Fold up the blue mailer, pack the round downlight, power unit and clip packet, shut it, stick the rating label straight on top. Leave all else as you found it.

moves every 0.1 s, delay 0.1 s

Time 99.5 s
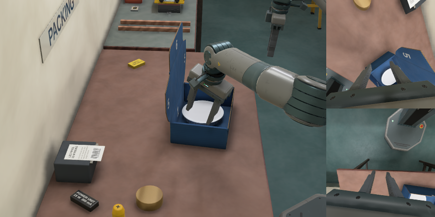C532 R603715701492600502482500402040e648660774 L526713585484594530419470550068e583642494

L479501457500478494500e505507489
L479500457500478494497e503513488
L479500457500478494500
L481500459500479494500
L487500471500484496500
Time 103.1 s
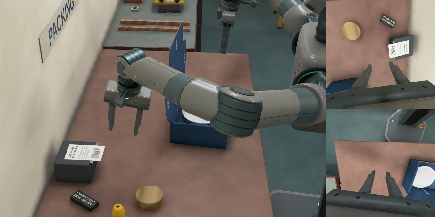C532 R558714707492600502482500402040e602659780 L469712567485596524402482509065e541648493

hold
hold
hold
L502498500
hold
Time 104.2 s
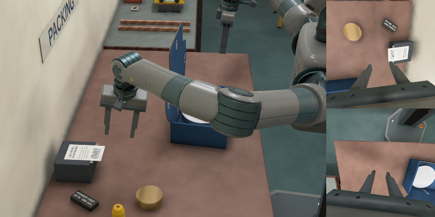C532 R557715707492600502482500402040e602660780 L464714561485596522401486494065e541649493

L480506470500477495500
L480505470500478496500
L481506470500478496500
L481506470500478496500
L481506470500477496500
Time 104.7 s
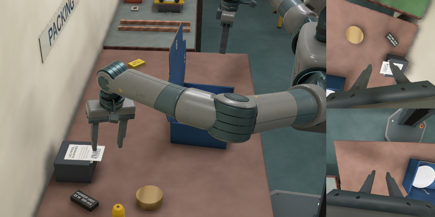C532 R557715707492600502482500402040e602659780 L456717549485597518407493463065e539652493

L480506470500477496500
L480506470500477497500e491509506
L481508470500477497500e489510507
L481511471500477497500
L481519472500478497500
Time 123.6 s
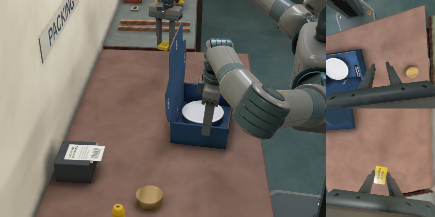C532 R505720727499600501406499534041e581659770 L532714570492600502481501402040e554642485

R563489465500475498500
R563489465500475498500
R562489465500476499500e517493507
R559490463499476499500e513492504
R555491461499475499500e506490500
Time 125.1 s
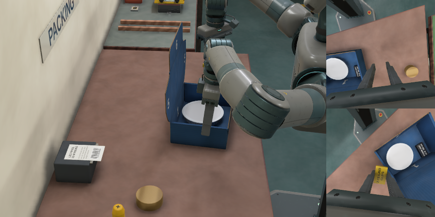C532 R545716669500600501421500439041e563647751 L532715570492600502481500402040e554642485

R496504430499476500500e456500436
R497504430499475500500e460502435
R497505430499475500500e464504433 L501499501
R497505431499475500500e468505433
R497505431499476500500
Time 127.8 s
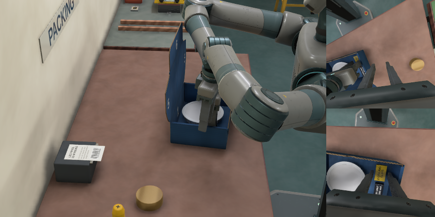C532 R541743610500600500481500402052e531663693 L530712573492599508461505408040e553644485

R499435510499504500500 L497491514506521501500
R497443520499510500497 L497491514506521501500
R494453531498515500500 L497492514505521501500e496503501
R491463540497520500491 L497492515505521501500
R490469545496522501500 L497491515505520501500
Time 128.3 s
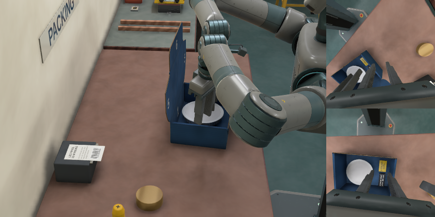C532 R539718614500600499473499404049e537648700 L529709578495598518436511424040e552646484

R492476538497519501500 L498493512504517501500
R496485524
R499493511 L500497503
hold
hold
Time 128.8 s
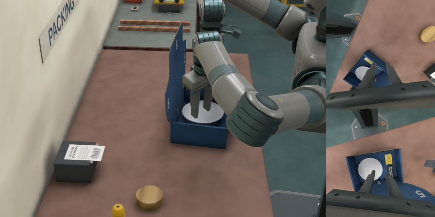C532 R536709627498600495452495412040e542644715 L528707582498597524422513440040e551647485

L501499501500500500500
hold
hold
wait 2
R501500501
hold
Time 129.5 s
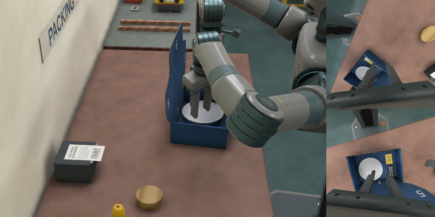C532 R536709628498600495452495412040e542644715 L528707582498597524422514440040e551647485

hold
B497501500
B489503500
B476506501
B463509501
B452511501
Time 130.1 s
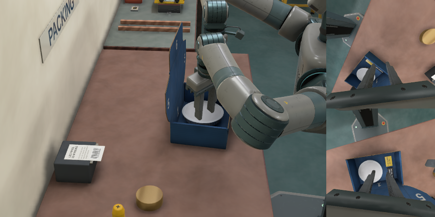C532 R541710625499600495452495412040e546644713 L533707580499597524422514439040e555647483

B444513501
B439515502
B436516502
B436516501
B438515501
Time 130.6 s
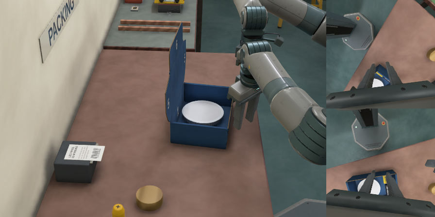C532 R573710609498600495453495412040e579644697 L565707564498597524422514439040e589647467

B443514501
B450512502
B460510501
B472507501
B485504500
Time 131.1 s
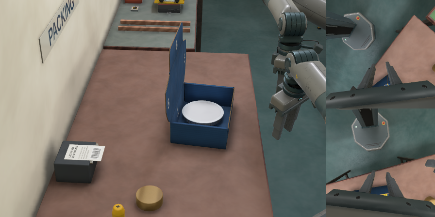C532 R595709599498600495453495412040e598644688 L587707554498597524422514439040e609647457

hold
hold
hold
hold
hold
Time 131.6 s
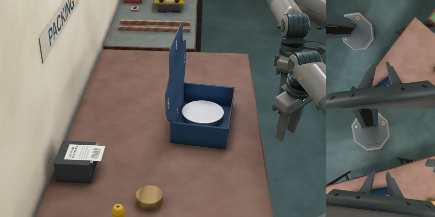C532 R596710599498600495453495412040e602644686 L588707553498597524422514439040e612647456

hold
hold
hold
R489495520499506499500 L481493510502506501500
R478490538498512499500 L462487519504511502500
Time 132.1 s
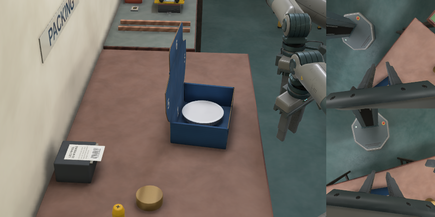C532 R597710598498600495453495412040e602644686 L588707553498597524422514439040e612647455

R468485555497517498500 L444482527505516503500e472496525
R465485561496519498500 L439481531506517504500e470496529
R465484562496520498500 L438481531506518505500e469496532
R465484561497520498500 L439481529506517505500e469499533
R465484560497519498500 L438481529506517505500e467501536
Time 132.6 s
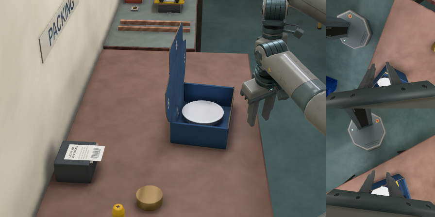C532 R583704620500600491433493426040e609647704 L566700564501595531410514459040e603646465

R464485561497519498500 L438480530507517504500e467501539
R464485561497519498500 L438481530507518504500e466502543
R464485561497520498500 L438481530506518505500e467503546
R464484561497519499500 L438482528506518505500e466506550
R464484561497519499500 L437483525506517505500e467508553
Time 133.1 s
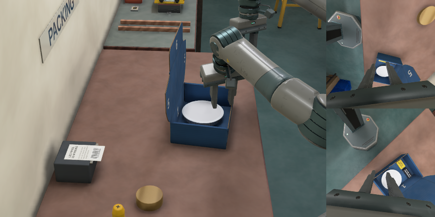C532 R567698647500599485414493449040e619650720 L538692576506592539402512486040e587646484

R464484561497519499500 L435487521507517505500e468511556
R465485560497519498500 L433491515507516506500e470513558
R467485555497518498500 L436496509507515506500e473514559
R469486550498517498500 L442498504506513506500
R468487544498517499500 L451505504505511505500
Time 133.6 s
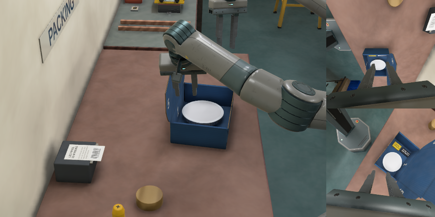C532 R552692670499598480404494473040e623651725 L511689582510588546401506510040e575651507

R460486540498519498500 L463518509504509504500
R453486534497521498500 L476526513503506503500
R449487524497521497500 L488525512
R449488514497520497500 L496516507
R455492504497519496500 L500506503
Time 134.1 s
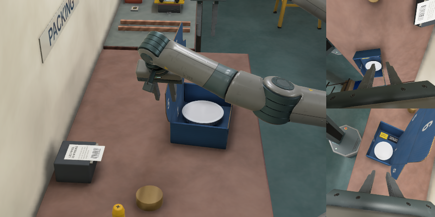C532 R533687684498597476400498501040e615649714 L501697587511587549402502519040e570657520

R461498497497518497500 L502502501500500501500
R469505496498514498500 L502500500
R474508498
R483506500
R492503499501501500500
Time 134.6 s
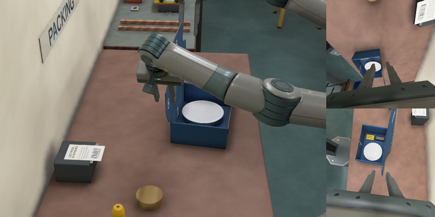C532 R520688684497596473402502518040e603650696 L501698587511587549402501519040e570658520

hold
hold
hold
hold
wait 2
R504500499
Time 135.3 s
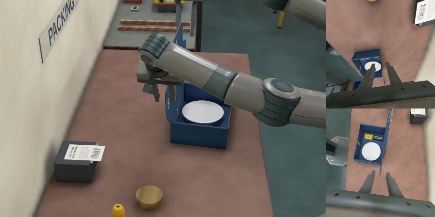C532 R519688684497597474402502519040e602650692 L501698587511587549402501519040e570658520

R505500498 L503499500
hold
hold
hold
hold
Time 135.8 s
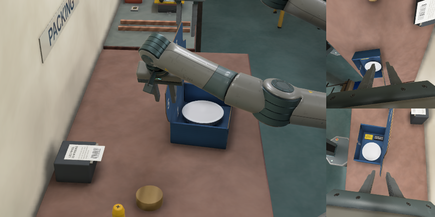C532 R519688683497597474402502519040e603650694 L501698587511587549402501519040e570658519

R502516496500500501500 L503514508
R501531493 L504527517500500501500e496512503
R501543490 L506538523
R500541490 L505536523
R501528491 L505526515
R502514495
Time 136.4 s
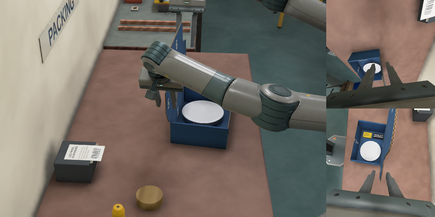C532 R519699681496597475402501518040e604656702 L502707593510587549402501519040e569662518

R502504497
R502500499500500501482 L502499500500500500482
hold
L501499500500500500500
hold
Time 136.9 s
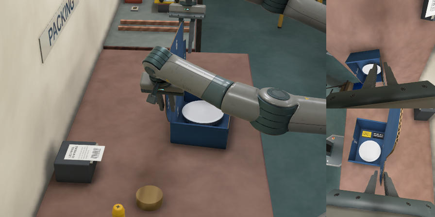C532 R519703679496597474402500518022e605658704 L503711595510587549402501519022e569664518

R502499500500502500478 L502499499500498500478
R505499499500508500500 L505499499500492500500
R508499498500516500500e510496515 L508499499500484500500
R510499497500522500500 L510499499500478501500
R510499496500525500500 L512499499500476500500
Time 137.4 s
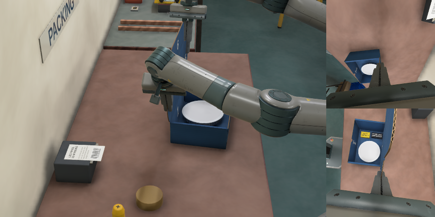C532 R520703679494597475403501525002e607658707 L503711595507587549401501512002e570663514

R510499496500525500500 L512499500500475500500e512486471
R509499495500525499500 L512499501500475500500
R509499495500526500500 L512499502500475500500
R509499494500526499500 L512499502500475500500
R509499494500526500500 L511499503500475500500
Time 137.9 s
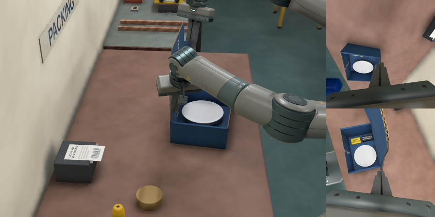C532 R524703677485597479420500560002e615655717 L508711595487587548404500473002e576656500

R508498493500526499500 L511499504500475500500e508478498
R507498493500526499500 L511499505500475500500
R507498493500526499500 L510499506500475500500
R507498492500525499500 L510499506500475500500
R506498492500526499500 L510499507500476499500
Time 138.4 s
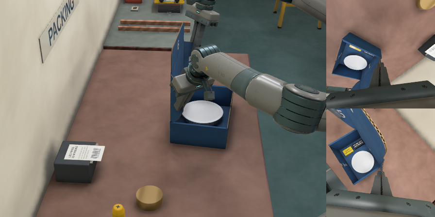C532 R526703675478596485443500582002e617652719 L511711596472587541417500444002e579648498

R506498491500525499500 L509499507500476499500e504475521
R505498491500526499500 L509499508499476499500e503475525
R504498491500526499500 L509499509499475500500e503476529
R503498491500526499500 L508499509499475500500e502478532
R503498491500525499500 L507499509500475500500
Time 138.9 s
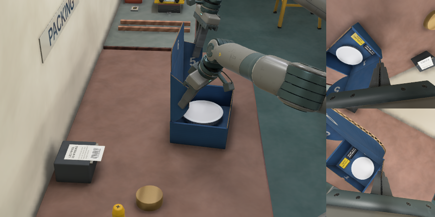C532 R528703671475597494479500598002e618647717 L515711600459587527445500416002e582635508

R503499490500525500500 L507499510500476500500
R505500490500524503500 L508501509501476504500
R509502490501523507500 L510503508502478508500
R513504490501520512500 L513505506503480512500
R516506491501517515500e513489509 L514507505504484515500e501494522
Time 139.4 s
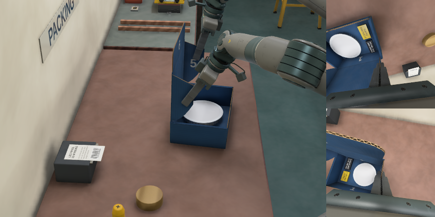C532 R529704667469595504513500599002e619643716 L517712603447584513476500403002e584628520

R518509493502512518500 L515509502504489517500e495504512
R519511494503507520500 L514511500504494519500e492511506
R520513495503503521500 L514513498504498521500
R520514496504501520500 L513514498504499520500
R519515496504500519500 L513514498503499519500
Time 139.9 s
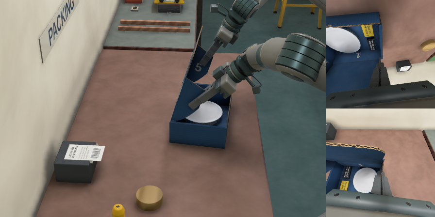C532 R535708665448584512526502597002e625641721 L522715604427568511487502401002e582629523

R518516496504500518500 L513515497503499519500e481532512
R517517496504499518500 L512516497503499519500e477542510
R517518496504500518500 L511517497503500519500e475553508
R516519496504500518500 L511517497504499518500e476557509
R514518496503500517500 L510517497503499517500e480553513
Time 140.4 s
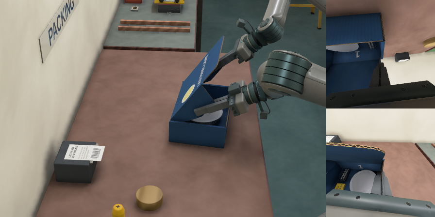C532 R542714664425563517525504597002e627647726 L526721604410541514486504401002e574643526

R510513496502499512500 L509512497503499512500
hold
L504502499500499501500
L503500499
hold
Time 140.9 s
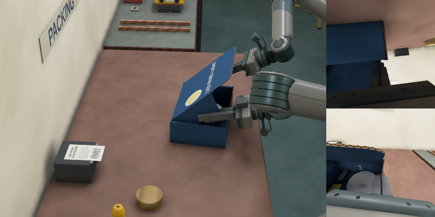C532 R545719663415549518524505597002e623654726 L528725603404525515486505401002e569657530

hold
R501498499
R505496499500500499520 L501500499499500499500
R521487496e506489501 L501500498497502499500
R537476494500499498500e513480503 L501500498495505500500e501502490
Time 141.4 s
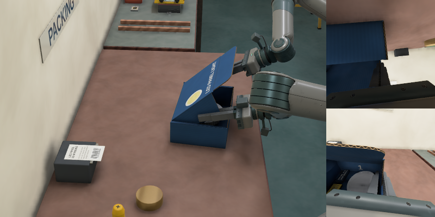C532 R547719663415550518524505597022e624654726 L528725603404525515485504401002e569657529

R540470499503494496500e528474513 L501500498495504500500
R533470507506488493503e543475523
R521474516509484490500e554477531 L502500500498501499500
R514478520510482488503e557482532
R509480521510481488500e555486528
